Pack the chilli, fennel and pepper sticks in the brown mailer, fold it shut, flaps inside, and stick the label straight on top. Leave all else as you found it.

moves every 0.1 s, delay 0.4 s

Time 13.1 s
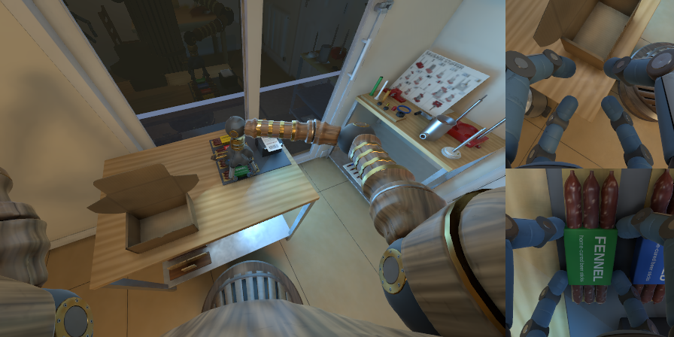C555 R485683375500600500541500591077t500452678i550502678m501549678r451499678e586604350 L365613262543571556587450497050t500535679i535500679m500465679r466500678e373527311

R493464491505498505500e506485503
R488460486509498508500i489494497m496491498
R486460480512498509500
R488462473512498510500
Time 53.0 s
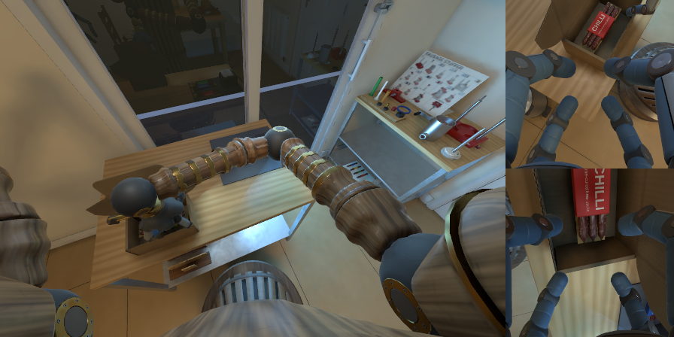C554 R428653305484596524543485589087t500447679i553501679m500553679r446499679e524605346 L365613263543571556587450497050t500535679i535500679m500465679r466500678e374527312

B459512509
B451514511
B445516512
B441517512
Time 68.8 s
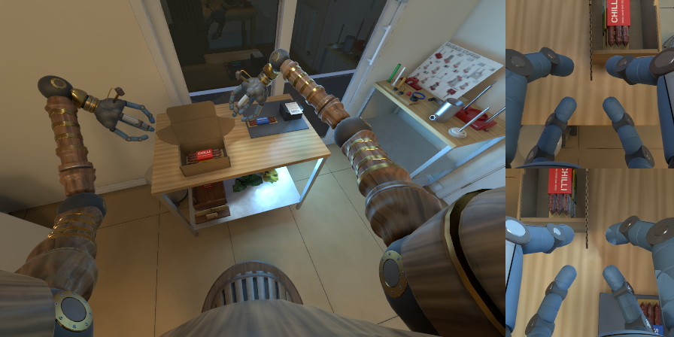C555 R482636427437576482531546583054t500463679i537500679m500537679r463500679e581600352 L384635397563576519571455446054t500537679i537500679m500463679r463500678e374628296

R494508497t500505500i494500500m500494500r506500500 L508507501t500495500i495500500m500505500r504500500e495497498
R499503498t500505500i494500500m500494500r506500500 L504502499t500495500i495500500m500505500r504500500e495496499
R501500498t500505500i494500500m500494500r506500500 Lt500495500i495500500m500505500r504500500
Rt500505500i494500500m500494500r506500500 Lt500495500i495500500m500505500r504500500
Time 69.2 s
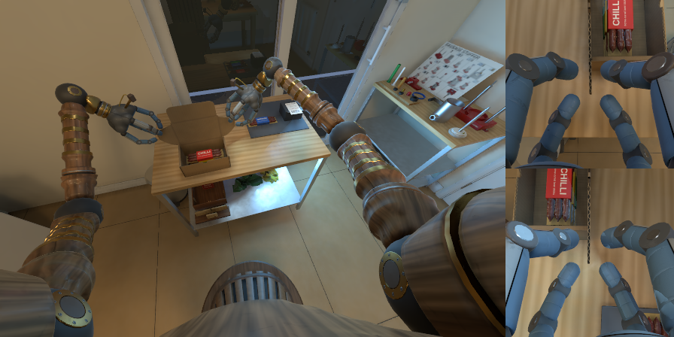C555 R476643424437576481531546583039t500471679i530500679m500530679r470500679e579604351 L390643399563576519571455446040t500530679i530500679m500470679r469500679e372629292

R501499499499500500500t500505500i494500500m500494500r506500500 Lt500495500i495500500m500505500r504500500
Rt500505500i494500499m500494499r506500499 Lt500495500i494500500m500506500r505500500
Rt500505500i493500499m500493499r506500499 Lt500495500i494500500m500506500r505500500
Rt500505500i494500500m500494500r506500500 L501499499499499500500t500495500i494500500m500506500r505500500
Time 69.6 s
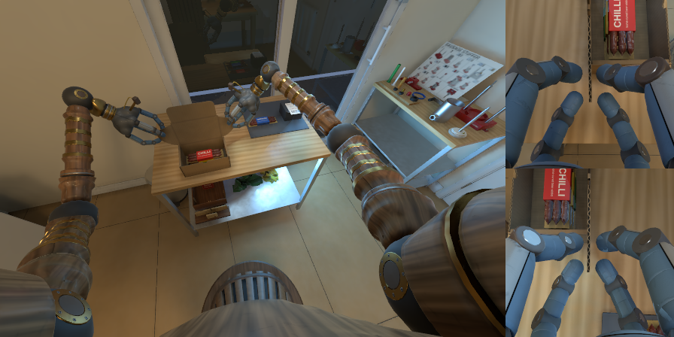C555 R474645424437576482531546583026t500477679i523500679m500523679r476500679e578605351 L392645399563576519571455446028t500523679i525500679m500475679r473500679e370629290

R502499497500503500500t500505500i495500500m500495500r505500500 L502498497499497500500t500495500i494500499m500506499r505500500e499500498
R502499495500506500500t500501499i499500499m500498499r501500499 L503498495500494500500t500495500i494500499m500506499r505500500e497504492
R503499491500511500500t500504497i494500496m499494496r505500496 L504499491499489500500t500499500i499500500m500501500r505500500e500513485
R503499488500515500500t500507496i489500493m499489493r510500494 L505499488499484499500r505500500e505521481
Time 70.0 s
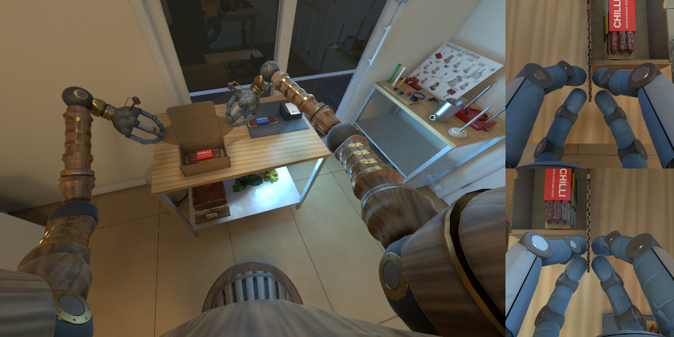C555 R474645424437575481531547583013t500483679i516500679m500516679r483500679e577605351 L392645399563576519571455446016t500517679i518500679m500482679r478500679e370629290

R503498487499517500500t500509495i486500492m499486492r513501493 L507499487499482499500t500500499m499501499r506500500e508524480
R502498486499518501500i487499493m499486492r511501494 L508499488499482499500m499501499r506500500e510523482
R500499486499518501500i488499493r509501495 L509499489499483499500r506500499e511521484
R499499486498518501500 L510499490499483499500t500497499i496501498m499505498r503500498e513520485
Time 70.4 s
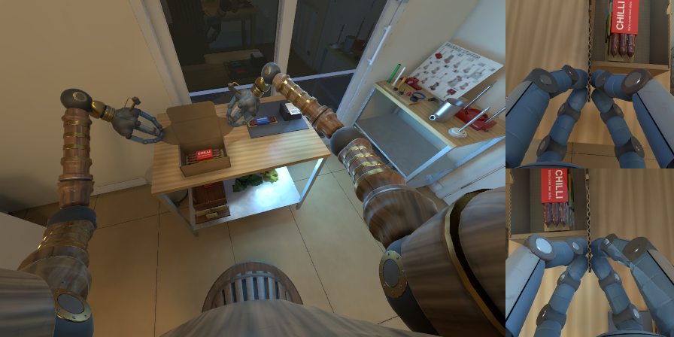C555 R475645422436576487539547579008t500486679i513500679m501513679r486500679e582609348 L392645398560576524576454454008t500513680i514500680m501486680r484500679e370632286

R497499486498518501500 L511500490498482499500t500494497i491501495m498512494r507500495e515519486
R496498486498517501500 L513500490498482498500t500491495i486501493m498517491r513500492e516518488
R494499486498517501500 L514500491499483498500t500491495i486501492m498517490r514500491
R493499486497518501500 L515500492499483498500i487502493
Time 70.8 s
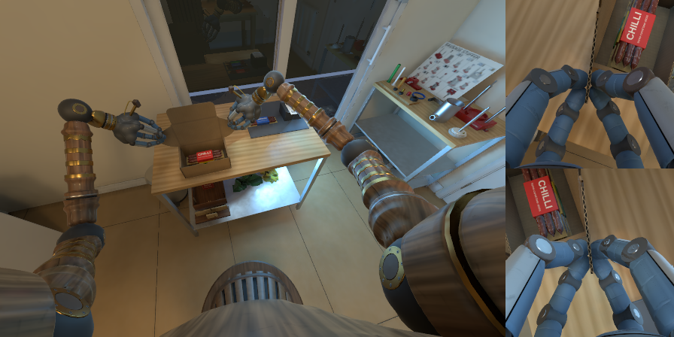C555 R475645418435576504559547566006t500487678i512501678m501513679r489500677e592616342 L394645393553576539585453477011t500514679i515499680m501484680r489500680e374643277

R492499486497518501500 L516499493498483497500
R491499486497517502500e494510496 L516500495498483497500m498515492r513500492
R490499487496517502500e492510497 L517500496498483497500
R489499488496517503500i488497493m499486492r509503495e487511498 L518500497497483496500
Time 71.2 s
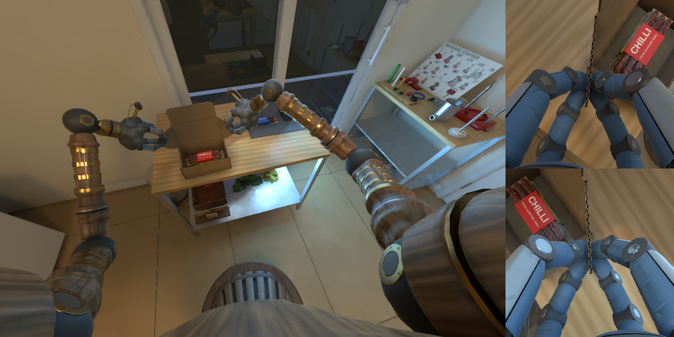C555 R474645413437575519574550546006t500487678i512501678m501513679r489500677e596623337 L398645390542575551587450502006t500512678i512498679m502486679r490499679e381652270

R487500489495517503500 L519500498497483495500
R486500490495516503500e476517495 L519501500497484494500
R485500491494516504500e469524491 L518501501497485493500i488504493m499514492r514498491
R485502491495514505500i488494493m500487492r511505494e469527487 L517502501499486493500
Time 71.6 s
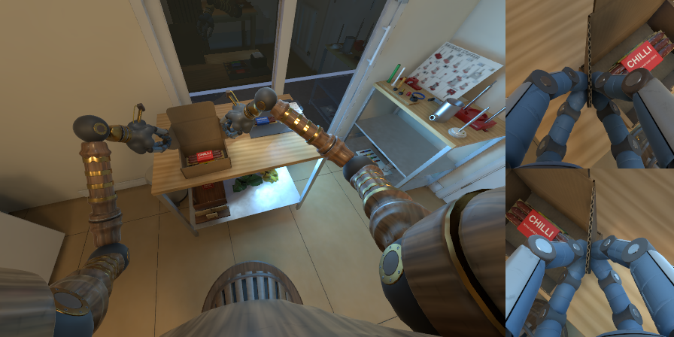C555 R470645408443575532582553521005t500487678i512501678m500512678r488499678e595627335 L403644388530575558580447527005t500512678i512498678m501487679r489500679e389659267

R490507488502509505500e478535475 L515507496504491496500i487507493r515496491
R497511485509504505500i487496492r513502492e486545459 L513512490510496500500
R501514483513501505500e490548450 L511514487514500503500i485504492r515498492
R502516485514499505500e495541449 L509516488514501504500
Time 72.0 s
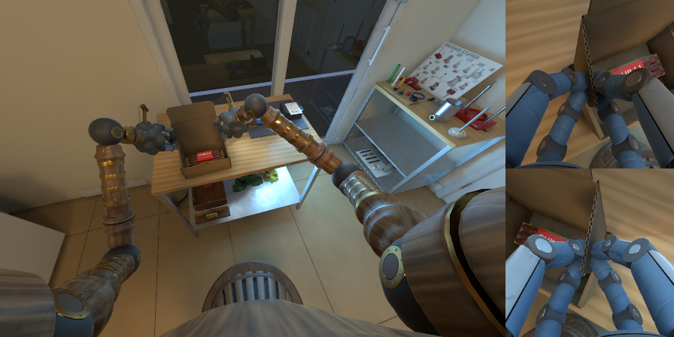C555 R465645405448575540581559495006t500487678i512503678m500512679r487498678e585635332 L410644388522575562565442548005t500512679i513497679m501487679r489501679e395662268

R502517487514498504500e499535449 L507517489514502504500
R503519489515498503500e499532446 L505519490514503505500
R504520490515498503500 L504520491514502505500
R504519491513498503500 L503520492513502504500
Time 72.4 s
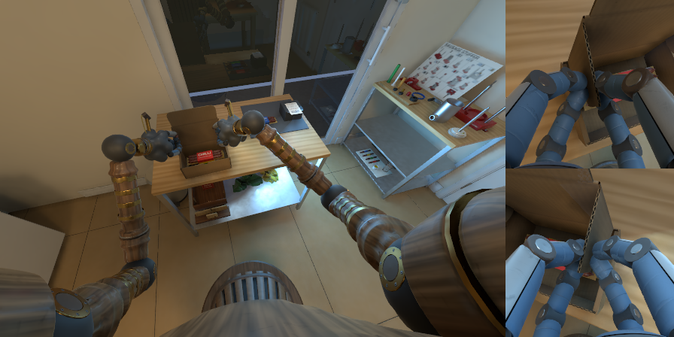C554 R464648400447566553575565494006t500487678i514504678m501513678r487497678e579653317 L413647385515566573560435547006t500512679i514496679m502487679r488502679e411671257

R502516493510499503500 L502517494511502503500
R499510496506499502500 L502511498506501502500
hold
hold
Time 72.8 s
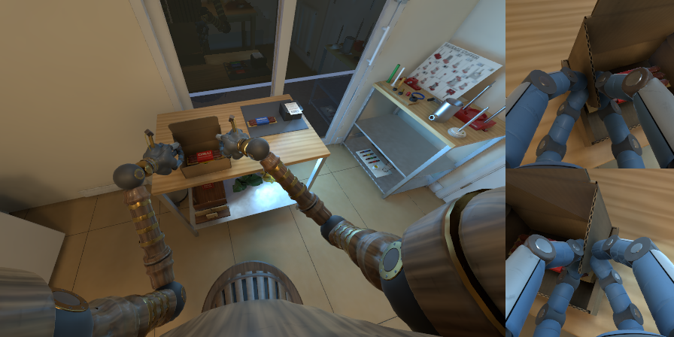C554 R466653396443549566571569510005t500487678i514503678m502512678r487498678e578668293 L414653380511549586565431531005t500512679i514497679m502487679r489502679e437678241

Rt500507496i487498494m498489494r510502494
R499501499t500503498i494499497m499495497r505501497 L502504501
R499502499t500499500i501500500m500501500r499500500
R500503499
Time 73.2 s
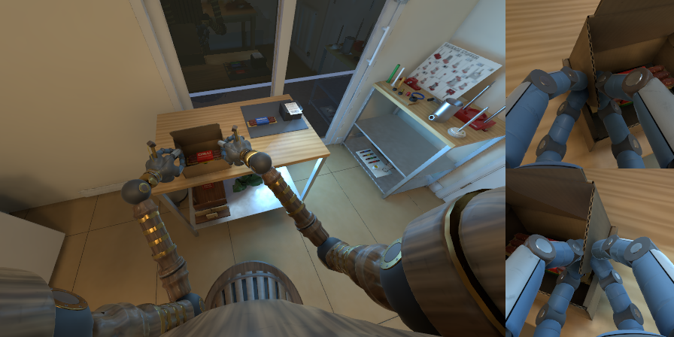C554 R467656395441540571569570518005t500487678i514503678m502512678r487498678e573674278 L414656379510540591568430523005t500512679i514497679m502488679r489502679e451678235

R502502496t500498500i502500500m500501500r498500500e503499500
R504501492t500497500i502500500m500503500r497500500
R507499485t500493500i506499500m499508500r493501500
R508498480t500488501i512498500m498515500r487502501e481509468
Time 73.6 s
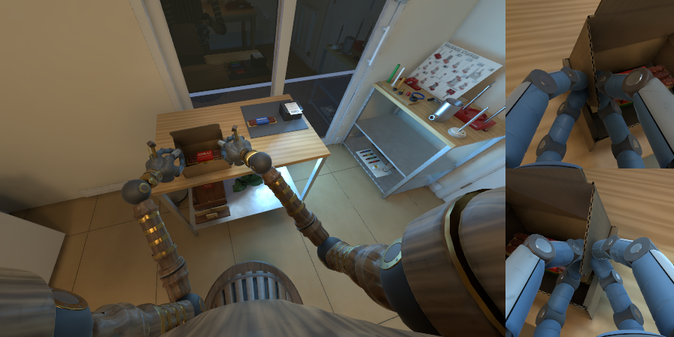C554 R467656395441540570569570518007t500487678i514503678m502513678r487498678e573673278 L414656379510540591567430523005t500512679i514498679m502488679r489502679e451678235

R508494480500498499500t500486501i514498500m498516500r485502501e489506476
R508491481501497498500i511498500e513499495
R509489482502495497500t500495500m500505501
R509483485504491494500r497500500
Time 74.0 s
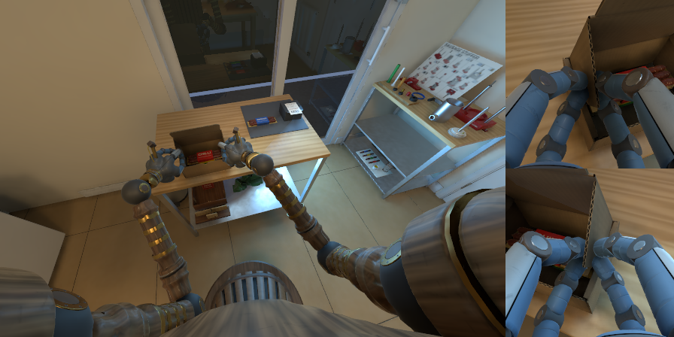C554 R468657391441540570569570518015t500482678i518503679m502517678r483498678e572675272 L414656379510540591567430523005t500512679i514498679m502488679r489502679e451678234

R507475489505488491500
R505470491506487491500e533484540
R504468491507486491500e538478545
R504468491508486491500e537474546
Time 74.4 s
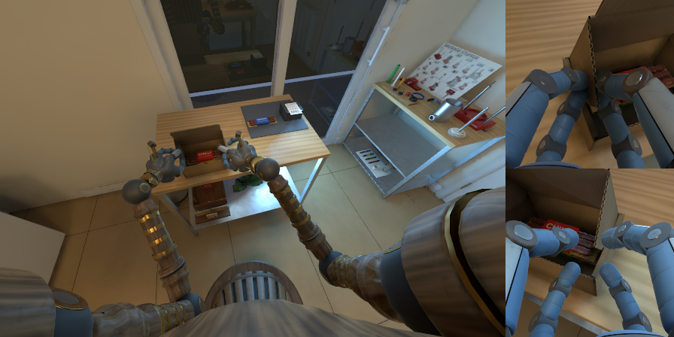C554 R472653383439540568570568522043t500469679i531500678m500532678r469500679e575676267 L414656379510540591567430523005t500512679i514498679m502488679r489502679e451678235

R504468491508486491500e535470546
R504468491507486491500
R503469492507486491500
R497472495507486491500
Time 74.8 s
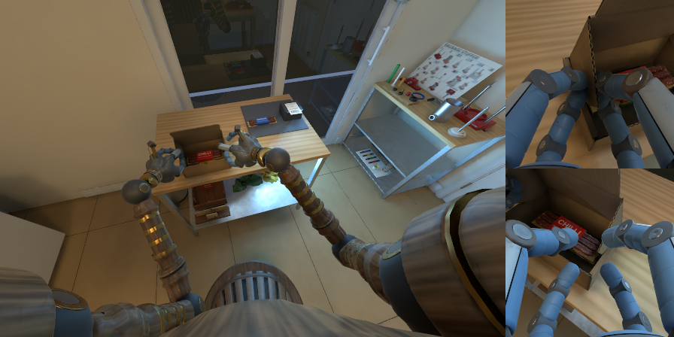C554 R474641379432543560572555541044t500468679i532500679m500532679r468500679e588669282 L414656379510540591567430523005t500512679i514498679m502488679r489502679e451678235

R491475498507486491500e516459546
R485478501507486491500e510457546
R482479502507486491500e503458543
R481480503507486491500e498459540
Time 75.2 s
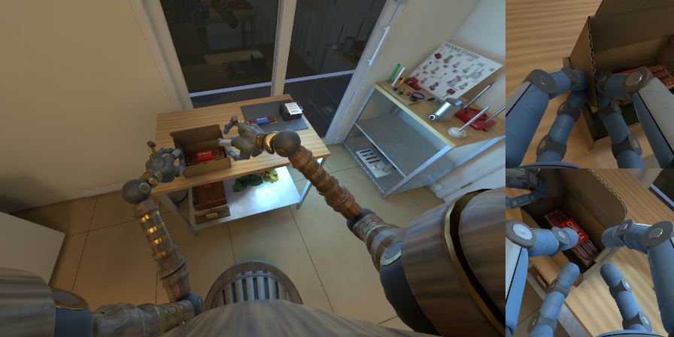C554 R475627374427547550568539562044t500468679i532500679m500532679r468500679e602655302 L414656379510540591567430524005t500512679i514498679m502488679r489502679e451678235

R480482503507487491500e495460537
R479489506507487491500e491463533
R477495509507487492500e488468528
R476500511507487492500
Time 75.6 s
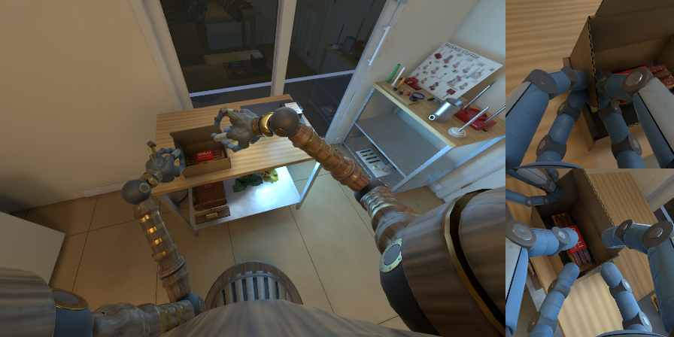C554 R469618374425553540558522579044t500468679i532500679m500532679r468500679e606637322 L414656379510540591568430524005t500512679i514498679m502488679r489502679e451678234

R475504511507487492500
R476508510505491494500
R478512509503495497500
R480515507e485500505
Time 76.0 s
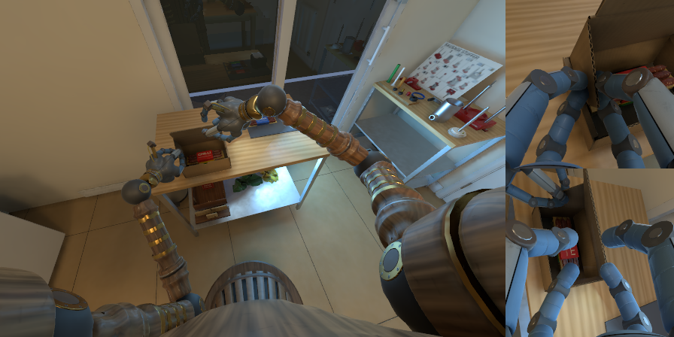C554 R460613377426560531542506590044t500468679i532500679m500532679r468500679e602620337 L414656379510540591567430524005t500512679i514498679m502488679r489502679e451678234

R482515506
R486513504501500500500
R490509502
R495504500 Lr513499492
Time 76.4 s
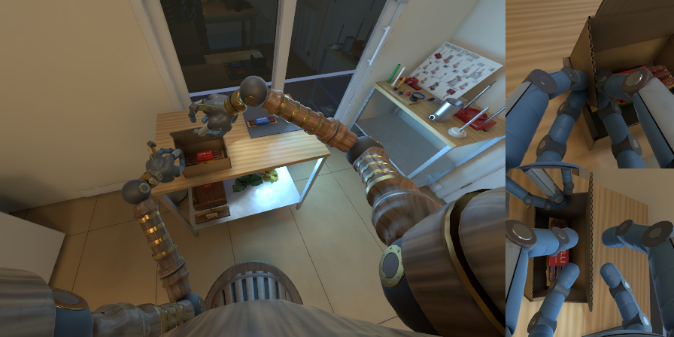C554 R449617382428565524529496596044t500468679i532500679m500532679r468500679e593613344 L414656379510540591567430524005t500512679i514498679m502488679r489502679e451678234

hold
hold
hold
hold
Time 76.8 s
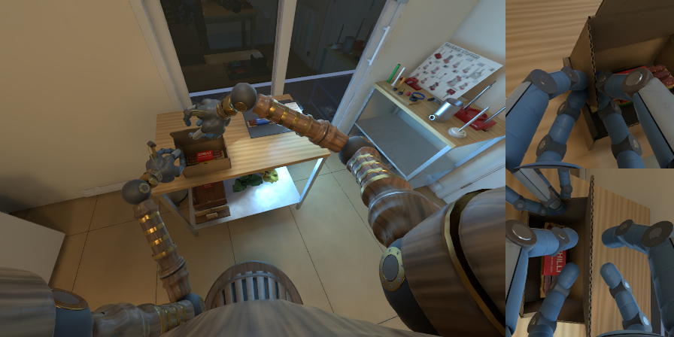C554 R443623384428565524528495596044t500468679i532500679m500532679r468500679e588614345 L414656379510540591567430523005t500512679i514498679m502488679r489502679e451678234

hold
hold
R501499500
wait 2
Rt500501500m500499500
Rt500505500i496500500m500494500r505500500
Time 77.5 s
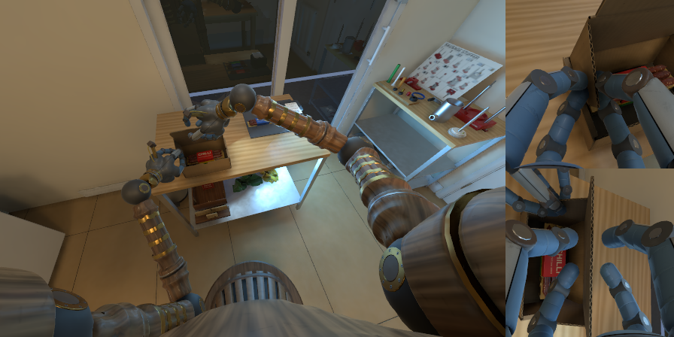C554 R442623384428564525528495596044t500468679i532500679m500532679r468500679e588614345 L414656379510540591567430523005t500512679i513498679m502488679r489502679e451678234

Rt500505500
Rt500505500i496500500m500494500r505500500
Rt500505500i496500500m500494499r505500500
Rt500505500i496500500m500494499r505500500
Rt500505500i495500500m500494500r505500500
Rt500505500i495500500m500495500r506500500
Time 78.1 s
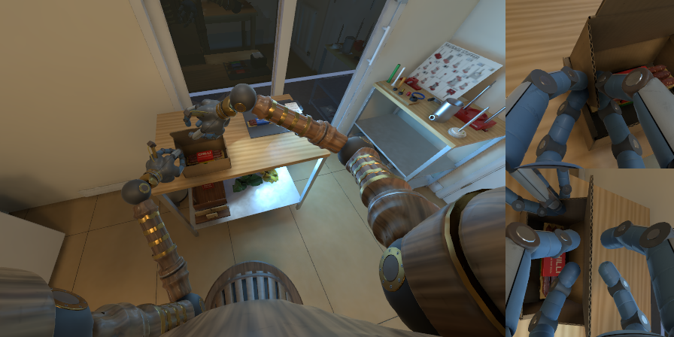C554 R442623384428564525528495596036t500472679i530500679m500528679r471500679e588614345 L414656379510540591568430523005t500512679i513498679m502488679r489502679e451678234

Rt500505500i495500500m500495500r506500500
Rt500506500i495500500m500495500r506500500
Rt500506500i495500500m500495500r506500500
Rt500506500i495500500m500494500r506500500
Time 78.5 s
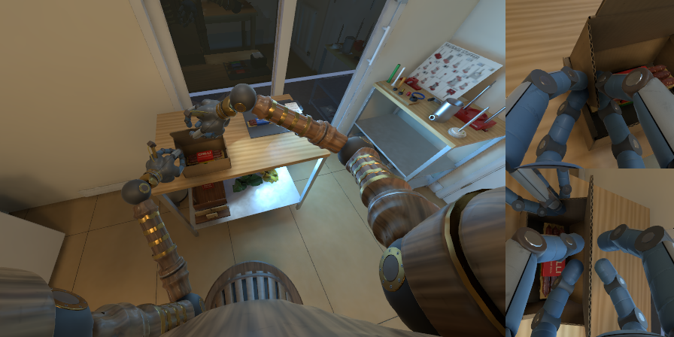C554 R442623384428564525528495596023t500478679i525500679m500521679r476500679e588614345 L414656379510540591568430523005t500512679i513498679m502488679r489502679e451678234

Rt500506500i495500500m500494500r506500500
Rt500501499i494500500m500499499r507500499
Rt500503498i497500499m499496498r504500498 Lt500490494r513498492
Rt500509494i489500493m499487492r512500492
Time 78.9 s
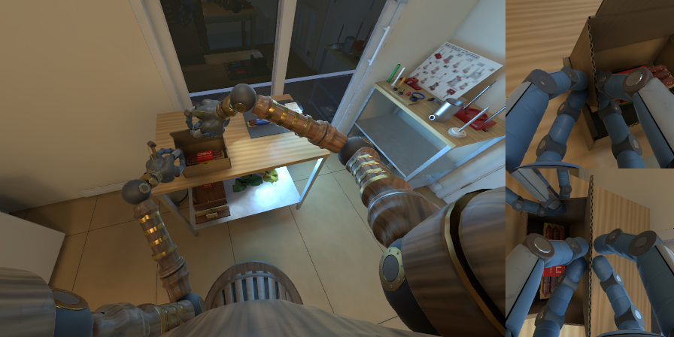C554 R442623384428564525528495596011t500485679i519500679m500516679r483500680e588614345 L414656379510540591568430523005t500512679i513498679m502488679r489502679e451678234

Rt500515491i482499487m499478487r520501486
Rt500518490i478499486m499475484r524501484
Rt500517490i480498487
Ri481498488
